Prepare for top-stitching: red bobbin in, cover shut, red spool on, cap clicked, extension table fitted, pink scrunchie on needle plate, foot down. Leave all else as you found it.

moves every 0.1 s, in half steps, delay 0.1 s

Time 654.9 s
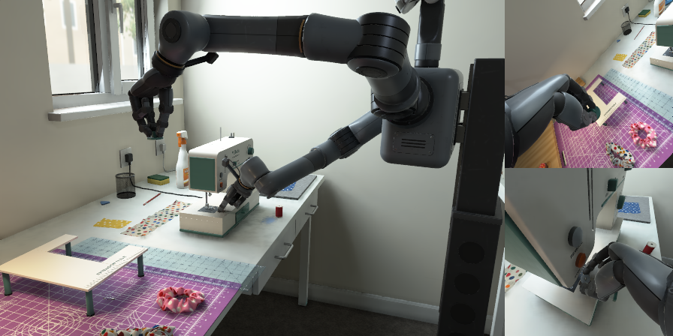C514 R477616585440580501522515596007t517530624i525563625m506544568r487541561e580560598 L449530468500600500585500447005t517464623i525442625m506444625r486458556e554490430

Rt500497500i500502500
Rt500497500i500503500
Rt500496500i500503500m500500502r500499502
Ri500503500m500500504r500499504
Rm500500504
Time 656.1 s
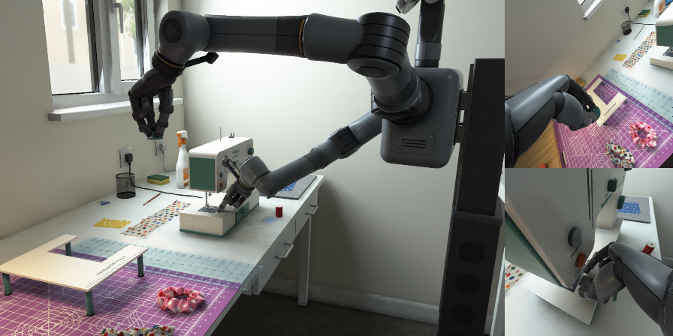C514 R478615585440580501522515596015t517524624i525568625m506544573r487540565e580560598 L449530468500600500585500447005t517464623i525442625m506444625r486458556e554490430

R523486491t500503500i500498500m500500502r500500502
R536488487i500499500m500500501r500500501
R549492484t501507499i500495499m500500499r500500499
R555496481t500504500i500497500m500500501r500500501
R555502481t500504500i500497500m500500501r500500501e528522520
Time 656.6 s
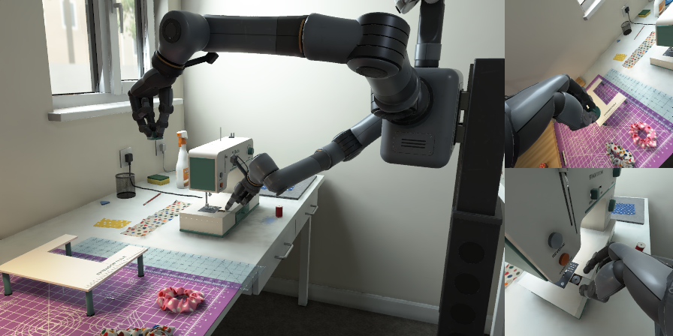C514 R487612582440580501522515596009t517529623i525565624m506544574r487540566e586566604 L449530468500600500585500447005t517464623i525442625m506444625r486458556e554490430

R549510482t500503500i500498501m500500501e524518515
R540518485t500504500i500497500
R525526491t500504500i500496500
R513530496t500504500i500495500
R504526499t500504500
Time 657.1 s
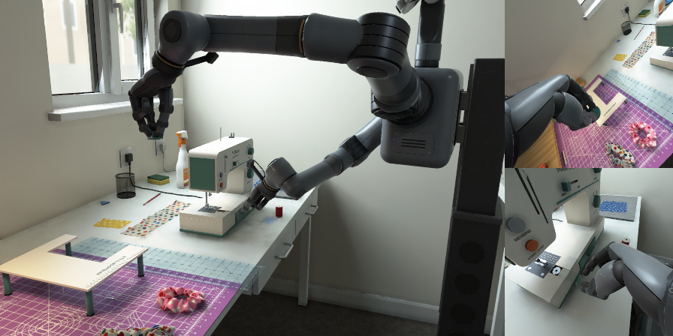C514 R497617578440580501522515596001t517534624i525560625m506544575r487540567e591570605 L450530468500600500585500447005t517464623i525442625m506444625r486458556e554490430

R500516500t500504500i500495500
R500508500t500504500i500495500
Rt500504500i500495500
Rt500504500i500495500
Rt500503499i500496499m500500499r500500499
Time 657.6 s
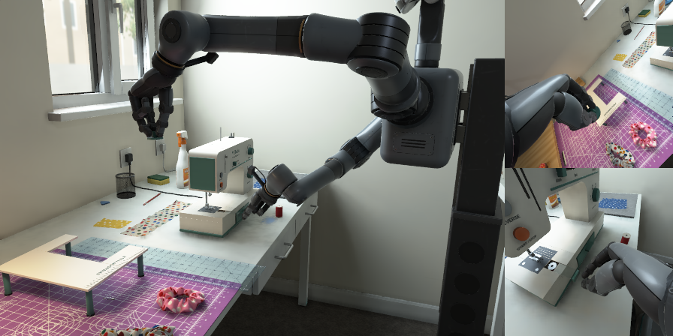C514 R498620578440580501522515596000t517540624i524554625m506544575r487540567e592570605 L450530468500600500585500447005t517464623i525442625m506444625r486458556e554490430

Rt500508497i499491496m500500497r500500497
Rt500506499i499494498
Rt501504499i500496499m500500497r500500497
R495500503t501504499m500500497r500500497
R491500505m500500497
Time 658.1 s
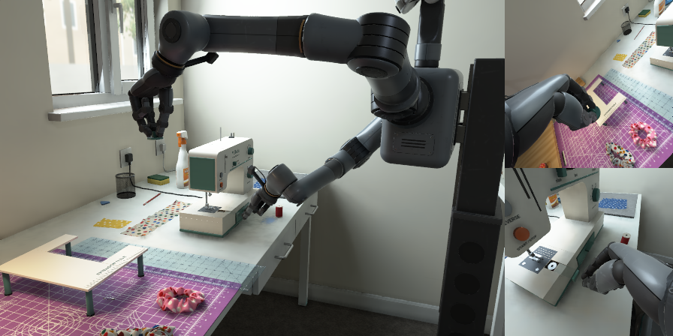C514 R497620578440580501522515596000t516541624i524552625m506544572r487540563e591570605 L450530468500600500585500447005t517464623i525442625m506444625r486458556e554490430

R489498505i500495498r500501498
R489500505
R487500504i500496499
R487500504
R487500504
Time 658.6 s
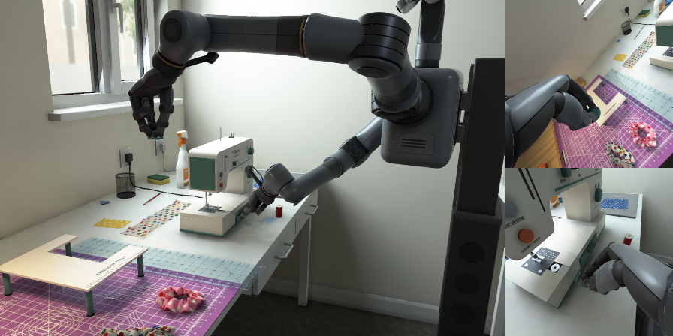C514 R495620579440580501522515596000t516541624i524551625m506544569r487541561e590569604 L450530468500600500585500447005t517464623i525442625m506444625r486458556e554490430

R487500506t501503499i500498499r500500501
R487500506t501502499i500499499m500500502r500499502
R487500504m500500503r500499503
R487498504t501503499i500501500m500500503r500499503
R487498504m500500502
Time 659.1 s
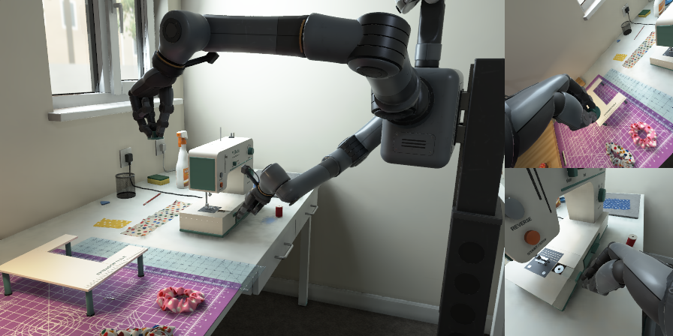C514 R492620580440580501522515596000t516539624i524549624m506544571r487540563e589568603 L450530468500600500585500447005t517464623i525442625m506444625r486458556e554490430

R489500505
R492500503m500500501r500500501
R494500503i500502501
R494500503m500500501
R494500503
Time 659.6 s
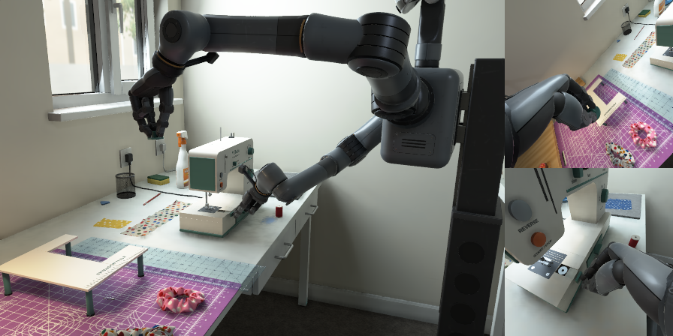C514 R490620580440580501522515596000t516539624i524549624m506544573r487540565e588568602 L450530468500600500585500447005t517464623i525442625m506444625r486458556e554490430

R494502503t501505499i500500499m500500499r500500499e494492501
R494502503e494492501
R494500503
R494500503t500503499i500503501
R494500503t500502499i500504501m500500501r500500501
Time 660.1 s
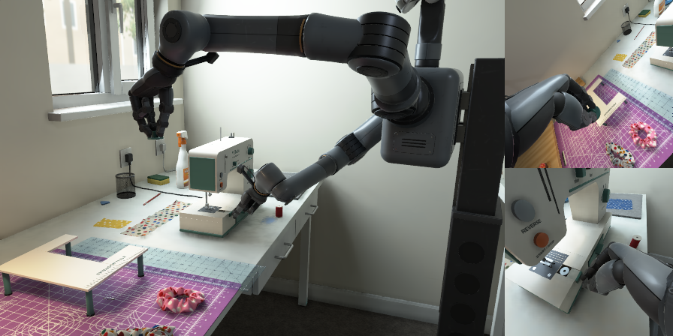C514 R489620581440580501522515596000t515539624i524548624m506544573r487540564e587566602 L450530468500600500585500447005t517464623i525442625m506444625r486458556e554490430

R500500500
Rt501504498i500502500
Ri500501500
Rt501504499m500500499r500500499
Ri500501500
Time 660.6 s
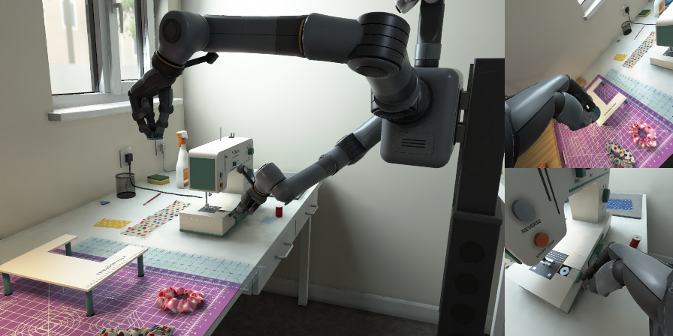C514 R489620581440580501522515596000t515539623i524548624m506544573r487540565e587567602 L449530468500600500585500447005t517464623i525442625m506444625r486458556e554490430

Rm500500498r500500498
Ri500502500m500500499r500500499
R504500499t501503499i500503501
R511498495m500500501r500500501
R525488491t501504499i500501500
R538474487t501505499i500499499m500500499r500500499
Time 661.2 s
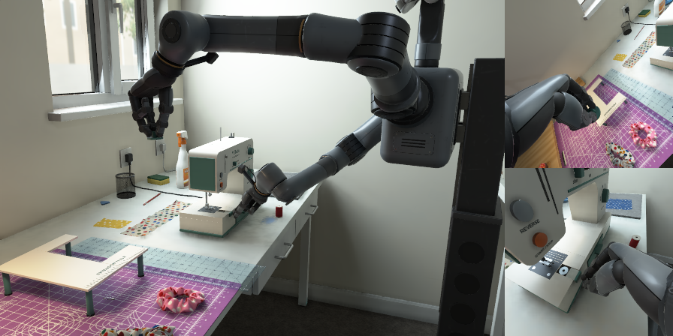C514 R491619580440580501522515596000t515539623i524550625m506544572r487540564e588568603 L449530468500600500585500447005t517464623i525442625m506444625r486458556e554490430

R544458486m500500498r500501498
R545448484t501503499i500501500
R538452487t501502499i500503500m500501500r500501500e510502517
R525464491m500500501r500500501
R513478496t501503499i500502500r500499502
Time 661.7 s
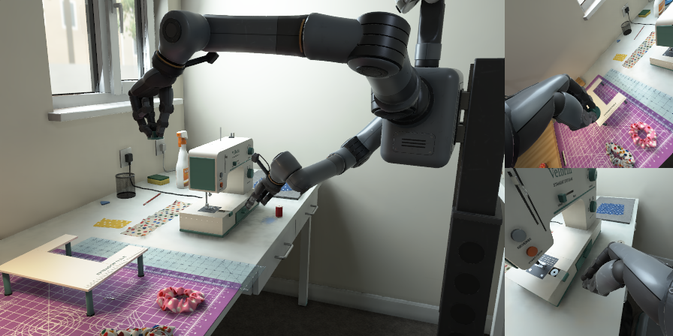C514 R502608576440580501522515596000t515539623i524549624m506544571r487541563e593570608 L450530468500600500585500447005t517464623i525442625m506444625r486458556e554490430

R504492499t501504499i500501500r500499501
hold
Rm500500499r500500499
Rt501503499i500502500
hold
Rm500500501
Rm500500501
Rt501498501i501507502m500500504
Rt499482503i503529505m500501518r500500501
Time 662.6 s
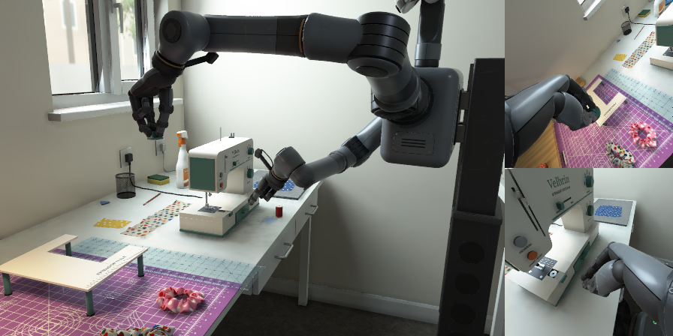C514 R503606576440580501522515596000t514539623i524549625m506544572r487540563e593570608 L449530468500600500585500447005t517464623i525442625m506444625r486458556e554490430

Rt500466502i504542503m500518541r500500502
Rt502458499i505548498m500550547r500500503
Rt502464496m500560532
Ri502515496m500545510
Rt500489497i501509497
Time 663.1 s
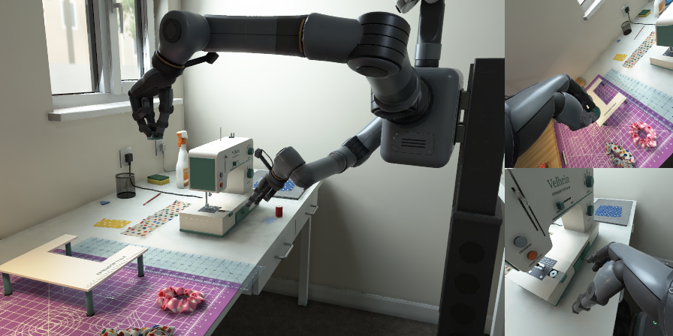C514 R503606576440580501522515596094t516490623i529601625m506601625r487540566e593570608 L449530468500600500585500447005t517464623i525442625m506444625r486458556e554490430

Rm500507499
Rt500501500i500501500m500498500
R503500505502498500500t501507502i499492501m500491500
R505500511502492498500t501511502i499489501m500488500
R508500517505486495500t501515501i499491499m500488500
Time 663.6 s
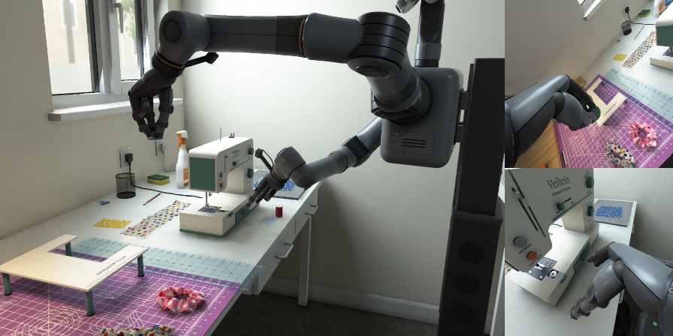C514 R503606577440580501519514597087t517493623i528595627m506598624r487540566e593570610 L449530468500600500585500447005t517464623i525442625m506444625r486458556e554490430

R513500524507480493500t500513500m500488500e520502531
R516500532507474491500t500511500i500495499m500488500e533508537
R519502537509470491500t500512500i499490500m500489500
R519500539511468491500t500507500i499489500m500495500
R519500541512468489500t500504500i500496500m500496500
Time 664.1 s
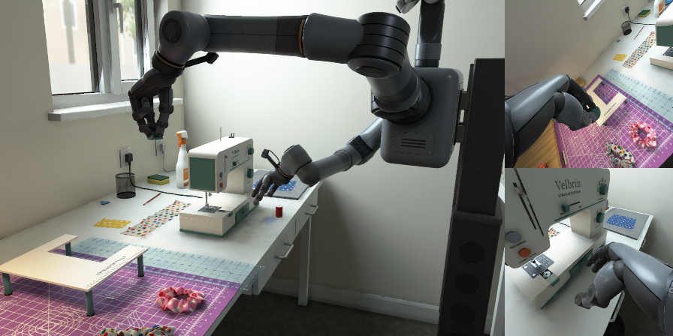C514 R508607585448585494496505600053t517512624i527582625m506581625r487540566e601569622 L450530468500600500585500447005t517464623i525442625m506444625r486458556e554490430

R519500541510468489500t500499500m500499500
R519502539510468489500t500504500i500499500m500497500r500500499
R519502539512468489500t500502500i500497500m500499500r500500501
R519500539512466489500t500503500i500498500m500498500r500500499e529464554
R519500539510466489500t499500500i500499500m500501500r500500501e529460552
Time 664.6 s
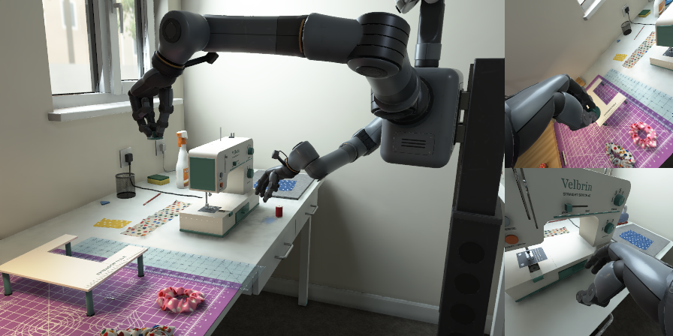C514 R513607596459591488466497594048t517514624i527580625m506579625r487540566e610562636 L450530468500600500585500447005t517464623i525442625m506444625r486458556e554490430

R517500539510468489500m500501500e532462547
R517500539512468489500m500501500e533462543
R519500539512468489500e533460541
R519500539510468489500
R517500539510468489500t501500500
